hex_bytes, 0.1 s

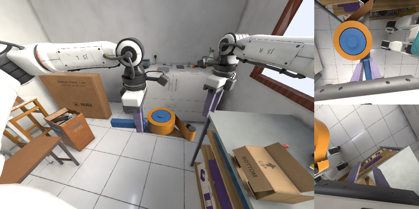R 230 289 364, 0 100 0, 79 0 62, 46. L -64 299 286, 0 100 0, -7 0 -100, 22. Base. Head 24 34. Camera 484, 0 57 82, 100 0 0

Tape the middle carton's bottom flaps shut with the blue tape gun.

800800800800800800A37800800800800800800FFF6D08007FC800800
